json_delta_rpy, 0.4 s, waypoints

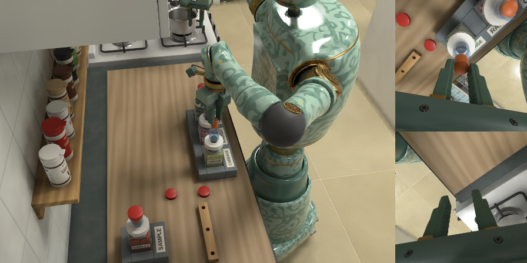R 301 -339 243, 1 0 -100, 91 -41 1, 32. L 330 189 238, 0 1 -100, -86 -51 0, 21. Base. Camera 517 1010 1037, -11 -69 -71, -99 16 0

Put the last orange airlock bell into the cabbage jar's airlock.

{"right": {"position": {"x": 0.0, "y": -0.1, "z": -0.1}}, "left": {"position": {"x": -0.2, "y": -0.3, "z": -9.8}, "grip": 0.15}, "base": {"forward": 0.1, "left": 0.0, "turn_left": 0.0}}
